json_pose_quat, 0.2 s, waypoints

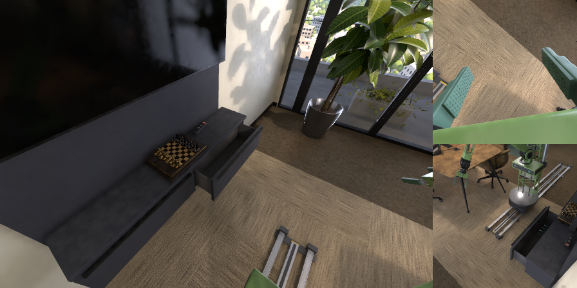R 949 -219 359, 64 19 -75, 68 -59 43, 104. Camera 7 244 997, 59 44 -68, 60 -80 0
{"arm": {"position": [0.949, -0.219, 0.359], "rotation": [0.072, 0.820, 0.447, 0.350], "gripper": 0.104}}

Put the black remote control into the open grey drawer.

{}
